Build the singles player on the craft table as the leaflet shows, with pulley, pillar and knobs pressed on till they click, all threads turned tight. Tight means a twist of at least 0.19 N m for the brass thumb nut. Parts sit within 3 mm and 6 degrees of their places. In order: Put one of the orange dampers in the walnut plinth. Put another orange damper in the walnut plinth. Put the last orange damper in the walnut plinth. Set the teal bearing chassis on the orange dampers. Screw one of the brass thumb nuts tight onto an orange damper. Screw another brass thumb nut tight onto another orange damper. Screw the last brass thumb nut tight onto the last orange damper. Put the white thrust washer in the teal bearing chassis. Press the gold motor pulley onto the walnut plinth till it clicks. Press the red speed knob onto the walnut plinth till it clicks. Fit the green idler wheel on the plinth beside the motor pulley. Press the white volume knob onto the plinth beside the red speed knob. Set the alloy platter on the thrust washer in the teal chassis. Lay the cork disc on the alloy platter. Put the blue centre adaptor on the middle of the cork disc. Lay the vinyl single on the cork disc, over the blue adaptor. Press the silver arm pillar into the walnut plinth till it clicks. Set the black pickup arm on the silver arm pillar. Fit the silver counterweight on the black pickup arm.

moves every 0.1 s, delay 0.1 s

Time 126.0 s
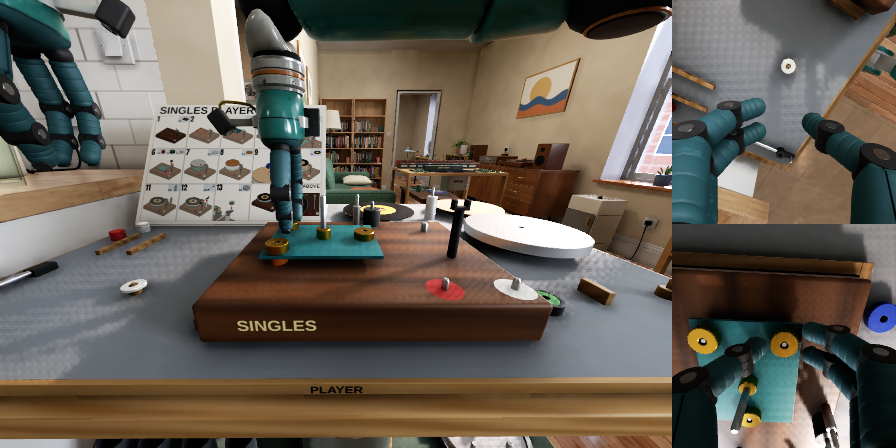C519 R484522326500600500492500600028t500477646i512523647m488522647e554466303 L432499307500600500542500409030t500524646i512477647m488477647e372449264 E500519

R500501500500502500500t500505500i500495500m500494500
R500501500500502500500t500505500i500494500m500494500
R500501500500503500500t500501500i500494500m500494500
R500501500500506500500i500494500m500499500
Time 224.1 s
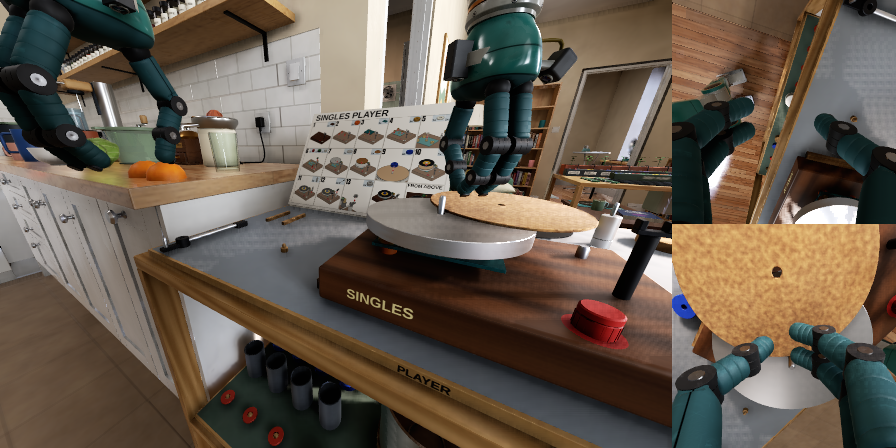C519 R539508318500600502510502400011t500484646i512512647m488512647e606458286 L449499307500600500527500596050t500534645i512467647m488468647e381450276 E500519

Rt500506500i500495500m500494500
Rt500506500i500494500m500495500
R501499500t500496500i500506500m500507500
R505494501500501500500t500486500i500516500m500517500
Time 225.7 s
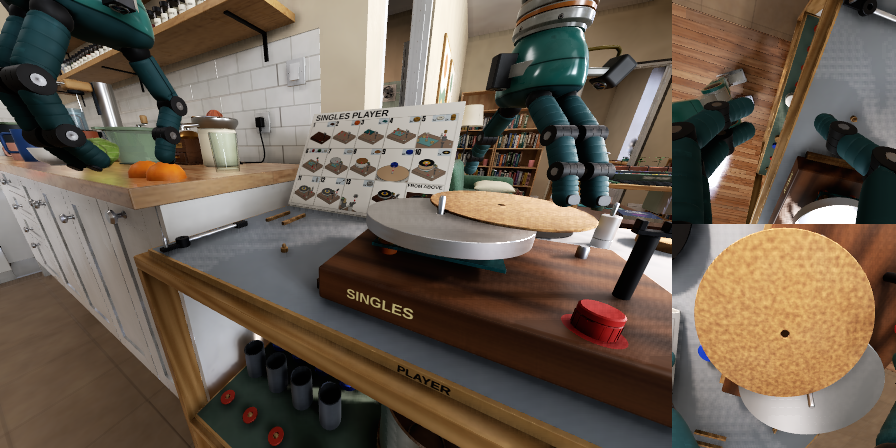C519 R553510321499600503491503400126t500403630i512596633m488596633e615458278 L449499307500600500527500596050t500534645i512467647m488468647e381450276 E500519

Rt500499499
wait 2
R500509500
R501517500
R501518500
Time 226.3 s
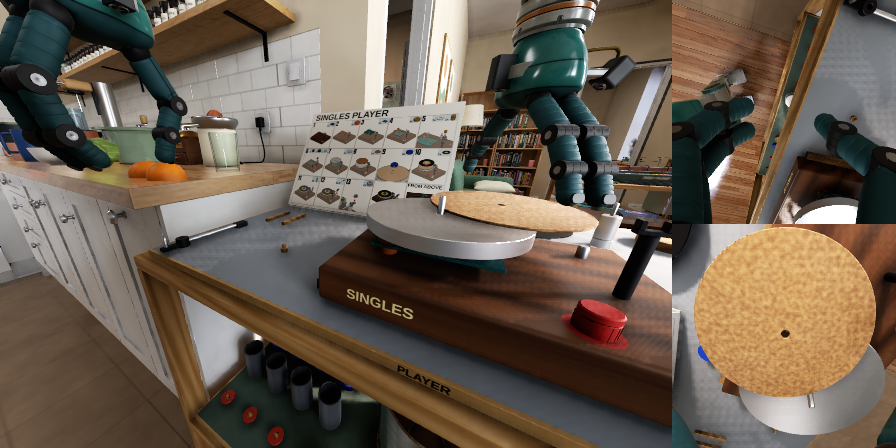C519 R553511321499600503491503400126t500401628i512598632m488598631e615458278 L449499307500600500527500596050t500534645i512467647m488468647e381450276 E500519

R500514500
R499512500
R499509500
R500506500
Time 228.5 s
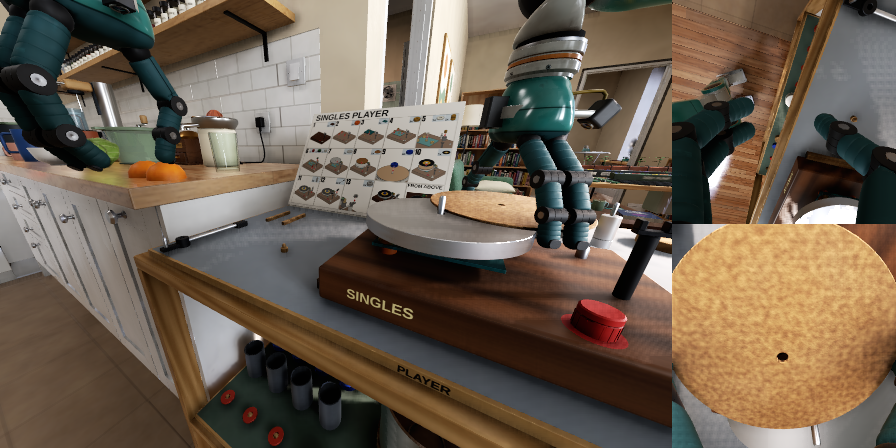C519 R553519321499600503491503400126t500407633i512591636m488591635e615462278 L449499307500600500527500596050t500534645i512467647m488468647e381450276 E500519

R500501500500501500500
hold
hold
R501500500
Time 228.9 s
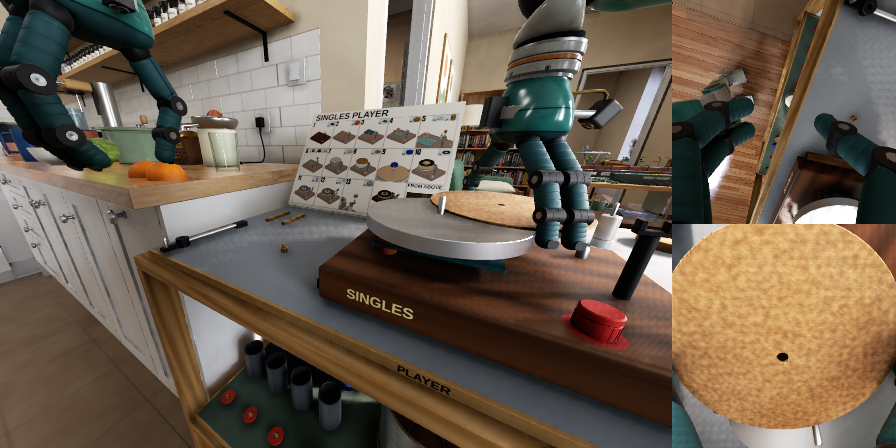C519 R553519321499600503490503401126t500407633i512591636m488591635e615462278 L449499307500600500527500596050t500534645i512467647m488468647e381450276 E500519

R501499500
R502498501
R502497501
R502495501
R501494500
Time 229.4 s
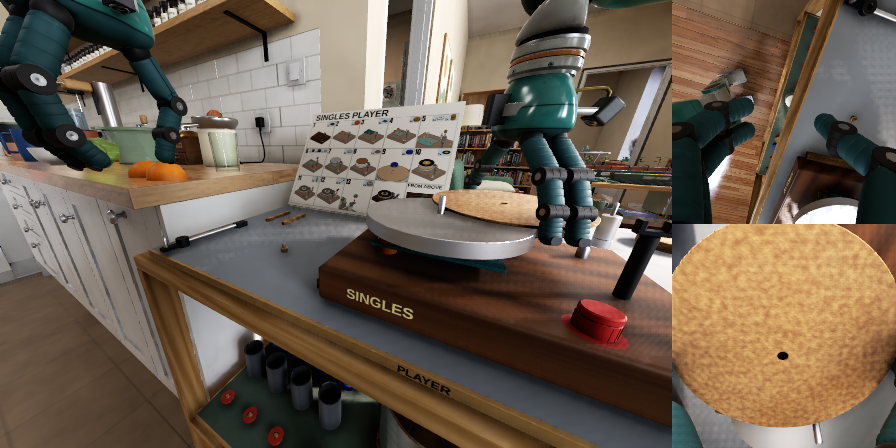C519 R554518321499600503490503401126t500407634i512591636m488591635e616462277 L449499307500600500527500596050t500534645i512467647m488468647e381450276 E500519

R500496500
R500498500t500503501m500496502
hold
hold
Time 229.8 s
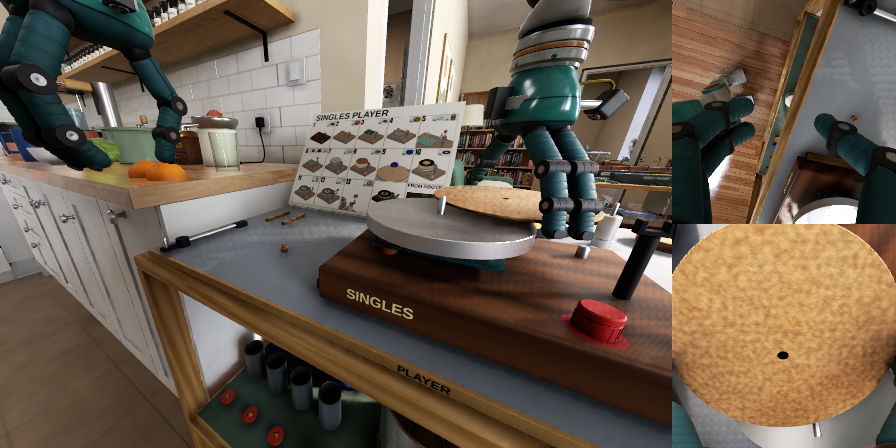C519 R554517321499600503490503401126t500407633i512591636m488591636e616461277 L449499307500600500527500596050t500534645i512467647m488468647e381450276 E500519

R500498500
R500495500499499500500
R500492500499498500500
R499491500499497499500
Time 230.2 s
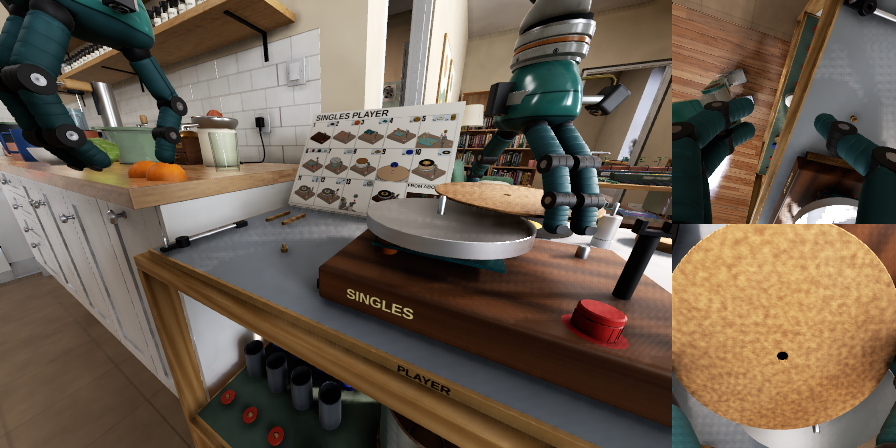C519 R554516321499600502491502400126t500407633i512590636m488590636e616461277 L449499307500600500527500596050t500534645i512467647m488468647e381450276 E500519

R497490500499497499500
R494491499499497500500
R487494497
R480497495500498500500e488497511
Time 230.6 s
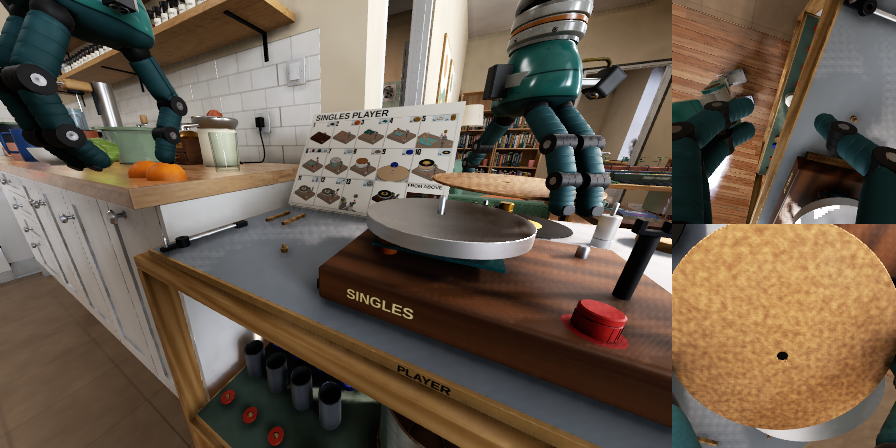C519 R552512321500600501495501400126t500407633i512590636m488590636e614459279 L449499307500600500527500596050t500534645i512467647m488468647e381450276 E500519

R474498494500498499500
R470499493499498499500t500503503i500499501
R469500493499498500500
R472501493499498500500
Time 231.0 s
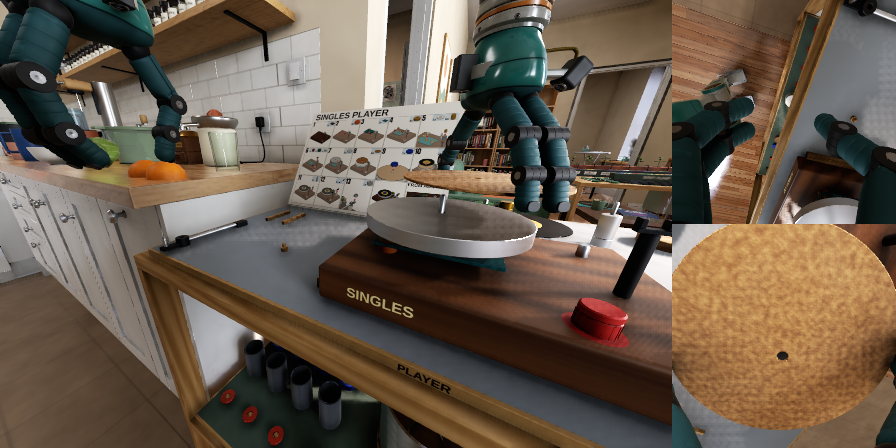C519 R540511318500600501498501400126t500407633i512591636m488590636e608459285 L449499307500600500527500596050t500534645i512467647m488468647e381450277 E500519

R477501494
R484501496500499501500
R492500498
hold
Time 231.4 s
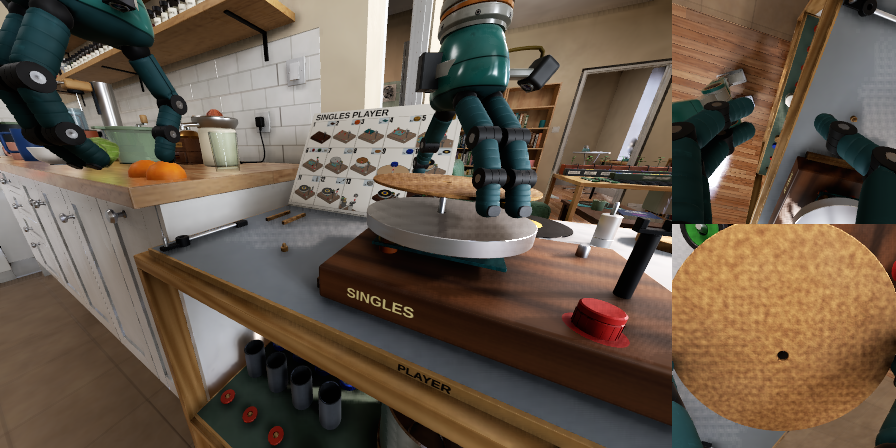C519 R532511316500600500500500400126t500407634i512591636m488590636e601460290 L449499307500600500527500596050t500534645i512467647m488468647e381450276 E500519

R499500500
hold
R500501500500500499500
R501505500499500497500
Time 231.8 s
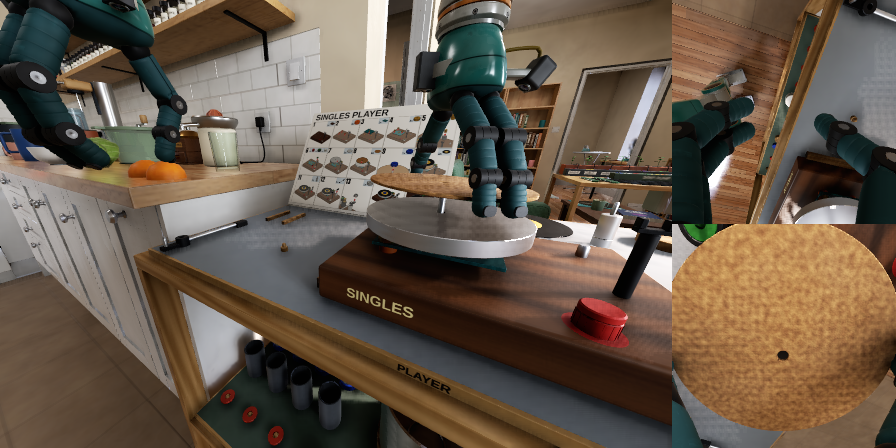C519 R531511316500600500500500400126t500407634i512591636m488590636e600460290 L449499307500600500527500596050t500534645i512467647m488468647e381450276 E500519

R500508501498500496500
R500509501499500497500
R500508500
R500505499
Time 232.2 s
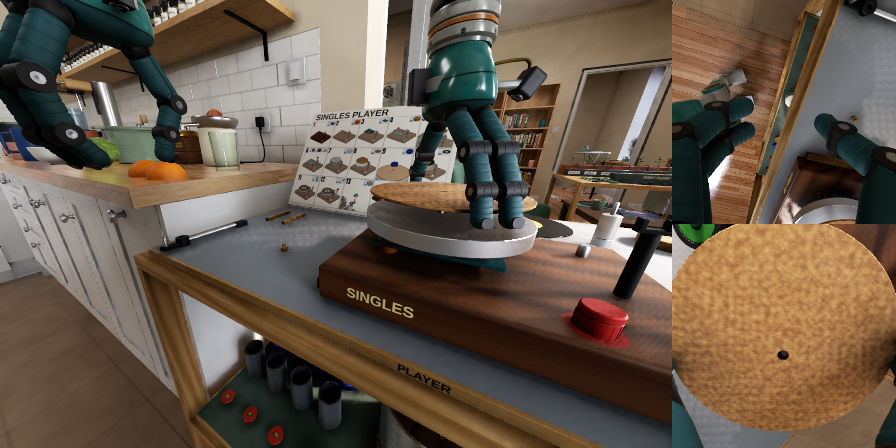C519 R531514316504600499500499400126t500407634i512591636m488590636e598461291 L449499307500600500527500596050t500534645i512467647m488468647e381450276 E500519

Ri500498501m500495504
Rt500503502i500496502m500498502
Rt500503502m500498501
Rt500504503i500495503m500496503
R500497501t500504503i500497503
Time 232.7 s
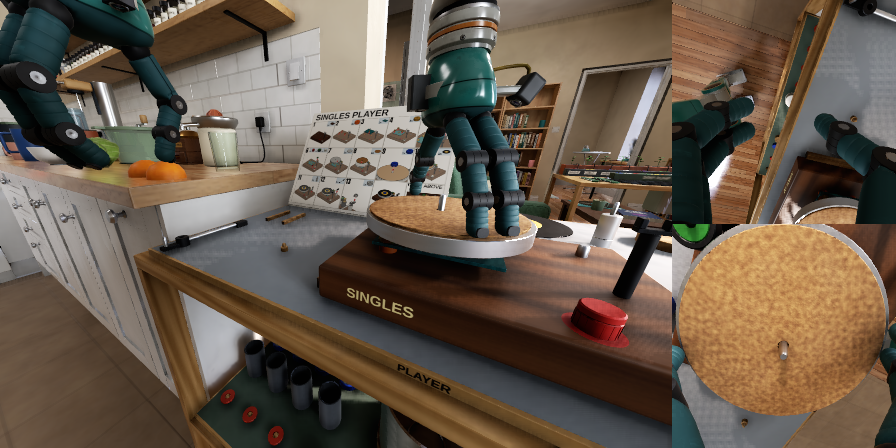C519 R531515316504600499500499400126t500411636i512587638m488586639e598462291 L449499307500600500527500596050t500534645i512467647m488468647e381450276 E500519

R500491501i500497503
R500491500t500498499i500497503m500496503
Ri500494504m500496503
Ri500493504m500495503
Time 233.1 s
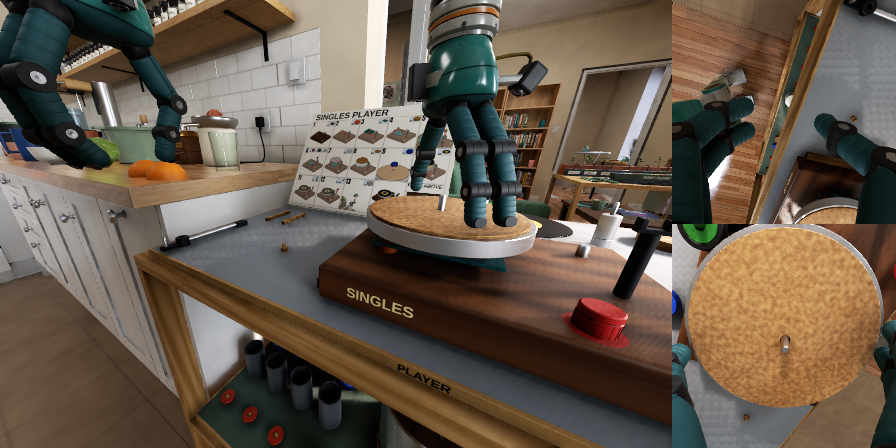C519 R531513316504600499500499400126t500414639i512584641m488583641e598460291 L449499307500600500527500596050t500534645i512467647m488468647e381450276 E500519

R500500500t500502501i500499500m500501499
Rt500494495i500513491m500513491
Rt500491492i500518488m500518488
hold
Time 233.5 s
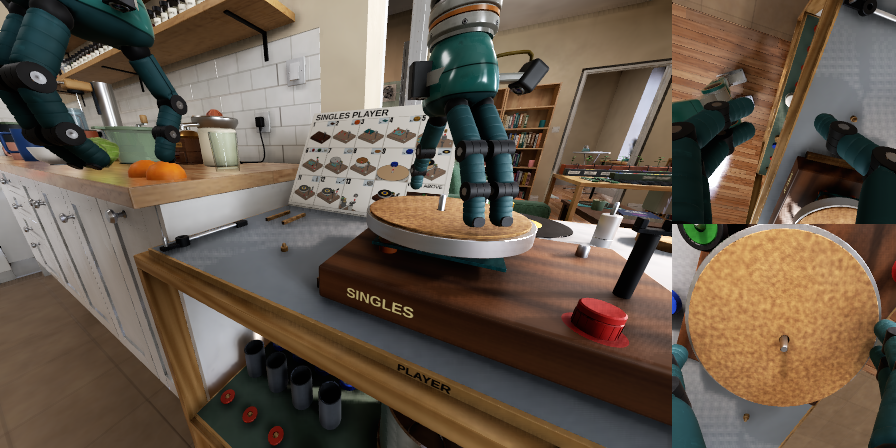C519 R531512316504600499500499400126t500412637i512582642m488583641e598460291 L449499307500600500527500596050t500534645i512467647m488468647e381450276 E500519

hold
hold
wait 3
R500499500
hold
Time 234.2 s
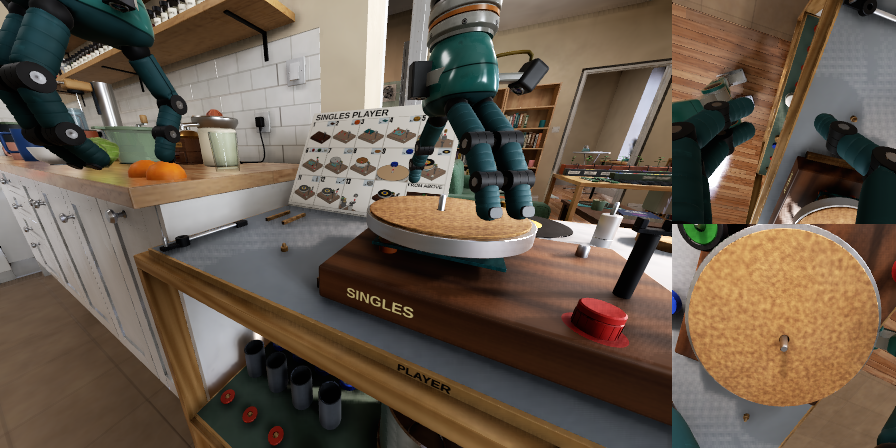C519 R531512316504600499500499400126t500403630i512597632m488596632e598460291 L449499307500600500527500596050t500534645i512467647m488468647e381450276 E500519

R500498500
R500497500
R500495500
R500494500
